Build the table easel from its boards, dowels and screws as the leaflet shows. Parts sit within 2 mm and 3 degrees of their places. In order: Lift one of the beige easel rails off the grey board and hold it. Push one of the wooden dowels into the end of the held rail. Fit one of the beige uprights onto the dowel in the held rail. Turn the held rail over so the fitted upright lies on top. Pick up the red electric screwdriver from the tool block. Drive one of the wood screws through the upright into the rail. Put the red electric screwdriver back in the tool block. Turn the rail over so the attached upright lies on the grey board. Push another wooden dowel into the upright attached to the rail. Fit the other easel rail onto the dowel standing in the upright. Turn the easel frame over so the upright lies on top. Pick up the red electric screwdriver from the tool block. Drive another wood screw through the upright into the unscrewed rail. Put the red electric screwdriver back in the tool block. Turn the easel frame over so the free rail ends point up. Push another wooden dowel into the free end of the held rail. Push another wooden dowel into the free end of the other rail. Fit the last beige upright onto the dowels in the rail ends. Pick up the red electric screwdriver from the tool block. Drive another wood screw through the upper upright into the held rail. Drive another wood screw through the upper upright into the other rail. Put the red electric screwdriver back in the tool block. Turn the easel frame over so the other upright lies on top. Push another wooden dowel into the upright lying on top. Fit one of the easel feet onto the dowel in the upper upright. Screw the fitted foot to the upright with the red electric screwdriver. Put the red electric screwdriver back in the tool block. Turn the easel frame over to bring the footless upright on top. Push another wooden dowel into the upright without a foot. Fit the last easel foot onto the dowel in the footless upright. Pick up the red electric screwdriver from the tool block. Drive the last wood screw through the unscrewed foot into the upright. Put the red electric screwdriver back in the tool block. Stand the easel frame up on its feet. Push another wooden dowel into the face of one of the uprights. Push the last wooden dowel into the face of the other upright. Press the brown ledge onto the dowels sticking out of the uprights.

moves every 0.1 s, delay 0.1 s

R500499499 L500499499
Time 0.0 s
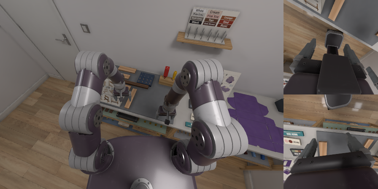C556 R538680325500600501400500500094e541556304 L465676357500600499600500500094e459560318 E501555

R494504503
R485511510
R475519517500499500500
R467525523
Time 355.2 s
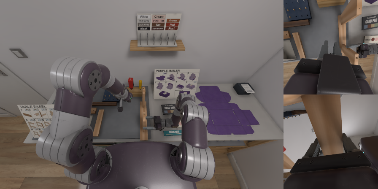C554 R501696330400500499501501400070e560628332 L469659358507594534597501478020e457548299 E499553

L456503529501490501500
L457506528501491500500
L458513527500492500500
L460520525500494501500
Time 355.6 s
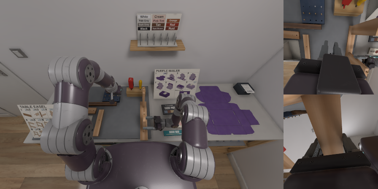C554 R501696330400501499501501400070e560628332 L451661371502594534600501492020e449554308 E499553

L464527523499495501500
L468532521498496500500
L470536520498496500500
L471538519498497500503
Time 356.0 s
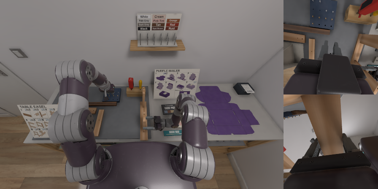C554 R501696330400501499501501400070e560627332 L435674381500595531600500499020e441568320 E499553

L473539518499498500500
L473539518501498500500
L473539519502498500500
L473538519503499500500
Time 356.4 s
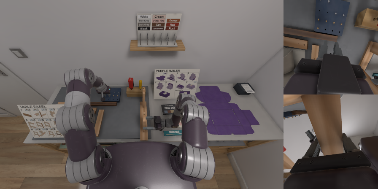C554 R501696330400501499501501400070e560627332 L423692390500596530600499502023e433586328 E499553

L474537520504499500500
L474537520504499500500
L479530516505499501500
L484522512505500501500
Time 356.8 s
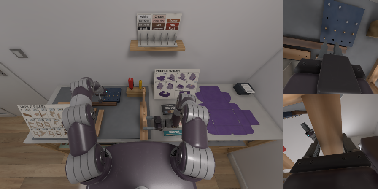C554 R501696329400501499501501400070e561627332 L412708398500594533600499504023e427606331 E499553

L490513508504500501500e494516506
L496506504e496502509
hold
hold
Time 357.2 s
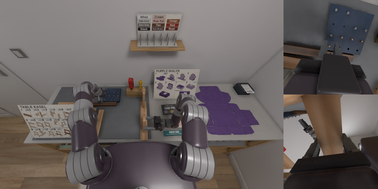C554 R501697330400501499501501400070e561628332 L408715401499593537600499504023e424611333 E499553

hold
hold
hold
hold
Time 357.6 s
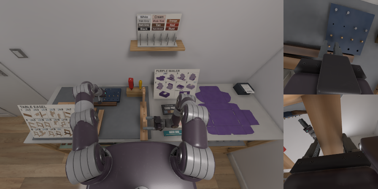C554 R501697330400501499501501400070e560628332 L408714402499593537600500504023e424610333 E499553

hold
hold
hold
hold
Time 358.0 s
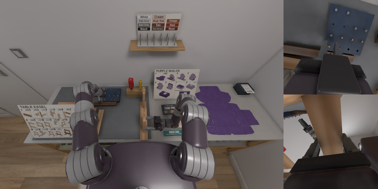C554 R501697330400501499501501400070e560628332 L408714402499593537600500504023e424610333 E499553

hold
hold
hold
hold
L500504499
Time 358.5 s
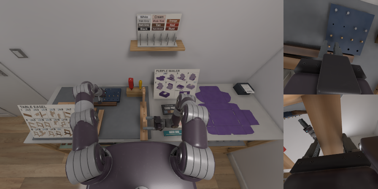C554 R501697330400501499501501400070e560628332 L408714402499593537600500504023e424610333 E499553

L499509499
L499512498
L499512498
L500510498
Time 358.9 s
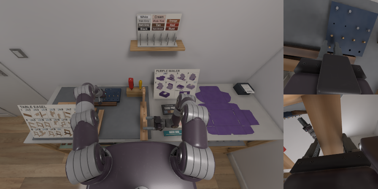C554 R501697330400501499501501400070e561628332 L407719401499593537600500504023e424616333 E499553

L500506499
hold
L500500499
L500499499500500501477
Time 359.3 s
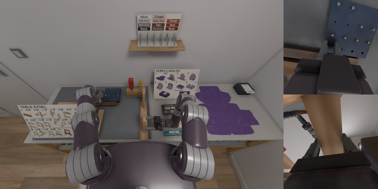C554 R501697330400501499501501400070e560628332 L407721401499593537600500504023e424618333 E499553

hold
hold
hold
hold
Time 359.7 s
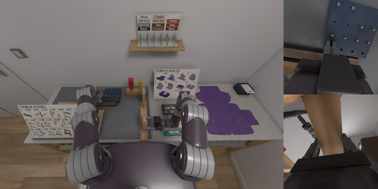C554 R501697330400501499501501400070e560628332 L407721401498593537600500504006e424618333 E499553

hold
L500493499
L501485499
L505472498
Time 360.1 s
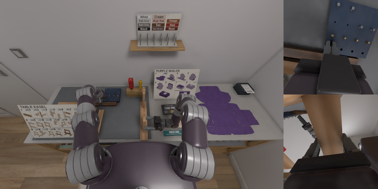C554 R501697330400501499501501400070e560628332 L407719402498593537600501504006e424615333 E499553

L511463497500501499500
L526464496500503499500
L540470495500505500500
L547472494500506500500
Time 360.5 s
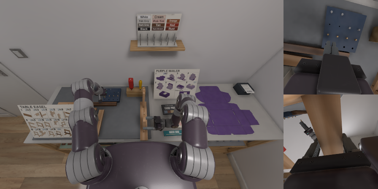C554 R501697330400501499501501400070e560628332 L415705401499592538600500501006e430597334 E499553

L549472494499506499500
L548472494499506499500
L547472495499506499500
L548472495500506499500
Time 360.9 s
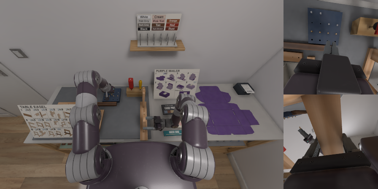C554 R501697330400501499501501400070e560628332 L436693399502593538600500492006e442584333 E499553

L548473495500506499500
L548473495499505500500
L548472495499505500500
L548471495500506499500
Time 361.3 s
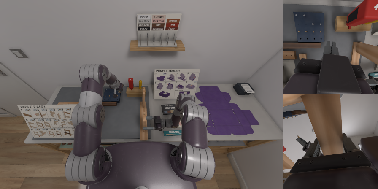C554 R501697330400501499501501400070e560628332 L457681397505593537599500484006e454573329 E499553

L547472495500506499500
L547472494500506499500
L547473495500506499500
L548472495499506500500
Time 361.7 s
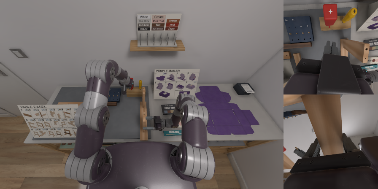C554 R501697330400501499501501400070e560628332 L478669395509593536597500476006e464566324 E499553

L546472495499505500500
L546474495500505499500
L542480495500505499500
L526494497500504499500
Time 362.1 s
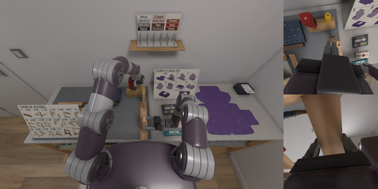C554 R501697330400501499501501400070e560628332 L499658394512593535595500468006e473564319 E499553

L508509498
L500511499
L499506499
hold
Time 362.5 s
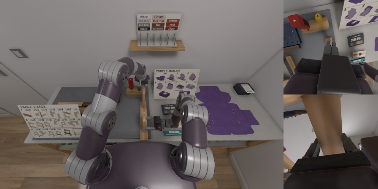C554 R501697330400501499501501400070e560628332 L504660393514593534594499466006e475566320 E499553

hold
hold
hold
hold
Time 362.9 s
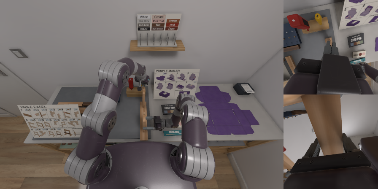C554 R501697330400501499501501400070e560628332 L503661393514593535594499466006e475566320 E499553

L498499498
hold
hold
hold
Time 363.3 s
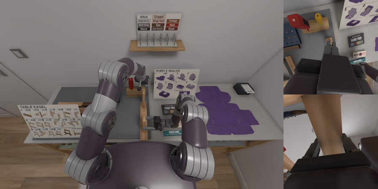C554 R501697330400501499501501400070e560628332 L503661393514593535594499466006e475566320 E499553

hold
hold
hold
hold
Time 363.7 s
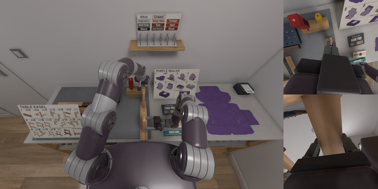C554 R501697330400501499501501400070e560628332 L503661393514593535594499466006e475566320 E499553

hold
L500502499
L500505499500500501500
L500507499
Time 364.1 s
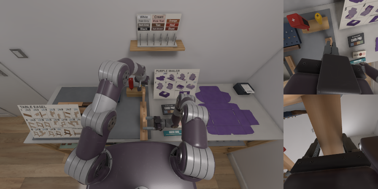C554 R501697330400501499501501400070e560628332 L503662393513593534594499466006e475566320 E499553

L501507498
L500506498
L499505499
L499504499
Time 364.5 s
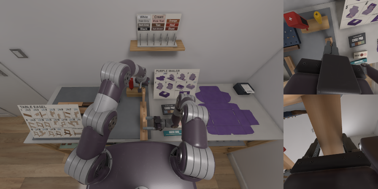C554 R501697330400501499501501400070e560628332 L504665393513593534594500466006e476568321 E499553

L500503499
L500503498
L499503498
hold
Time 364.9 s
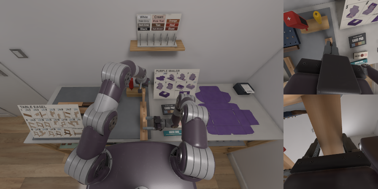C554 R501697330400501499501501400070e560628332 L504666393513593535594500466006e476569322 E499553

hold
hold
hold
L498505498
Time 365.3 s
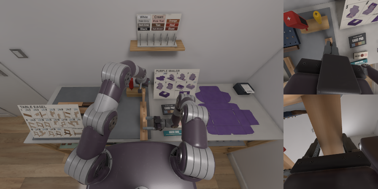C554 R501697330400501499501501400070e560628332 L504666393513593535594500466006e476569322 E499553

L498507498
L499504498
L499502498500500500511
L499501498
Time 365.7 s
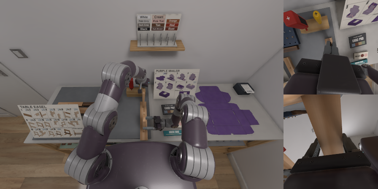C554 R501697330400501499501501400070e560628332 L504667393513593535594500466008e476569322 E499553

hold
L499498500500500500500
L499497499
L500492497
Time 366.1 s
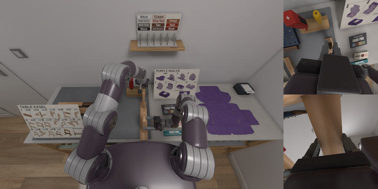C554 R501697330400501499501501400070e560628332 L504667393513593535594500466017e476569322 E499553

L502487496
L505491493
L506500490
L504505493
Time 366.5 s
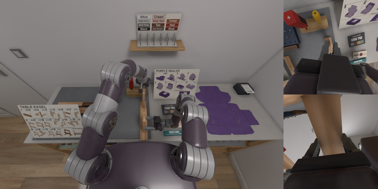C554 R501697330400501499501501400070e560628332 L506664391513593535594500466017e477567320 E499553

L501507496
L499508498
L498511497
L499514497
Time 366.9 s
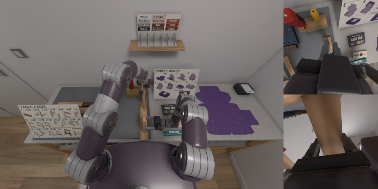C554 R501697330400501499501501400070e560628333 L506666391513592536594500466017e477567321 E499553

L499516497
hold
L498513497
hold
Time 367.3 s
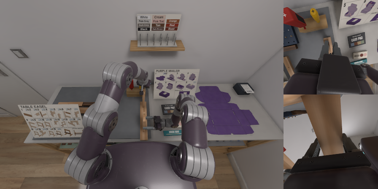C554 R501697331400501499501501400070e560628333 L506667391513592537594501466017e478568321 E499553

hold
hold
L499515497
L499516497
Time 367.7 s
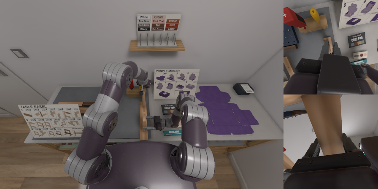C554 R501697331400501499501501400070e560628333 L506667391513592537594501466017e478568322 E499553

hold
L498516497
hold
hold
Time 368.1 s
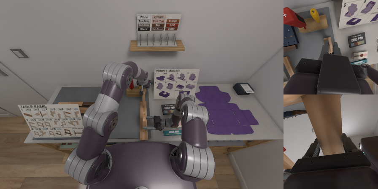C554 R501697331400501499501501400070e560628333 L506667391513592537594501466017e478568322 E499553

R500499501500500500500
hold
hold
hold
hold
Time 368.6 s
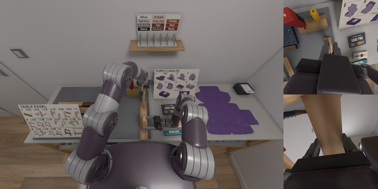C554 R501697331400501499501501400070e560628334 L506667392513592537594501466017e478568322 E499553

hold
hold
hold
R499500501500500500524 L499503497
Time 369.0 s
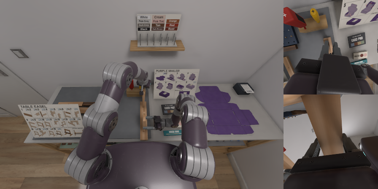C554 R501697331400501499501501400070e560628333 L506667392513592537594501466017e478568322 E499553

R501500501 L501489497498500499500
R513500500501500500500 L513475495503498494500
R526499497 L525468487509495488500
R536496497498503500500 L536471480513494484500
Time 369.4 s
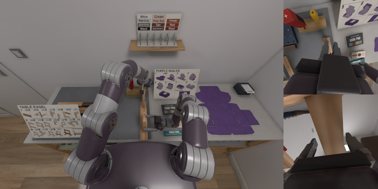C554 R505697330400501499501501400094e566628330 L510660388517590540595496468017e478561314 E499553

R541493500493507499500 L540474476515494480500
R532490505487513499500 L525476473513492478500
R520486509482518500496 L505476471511489478500
R513484510480520500500 L480480476507491478500
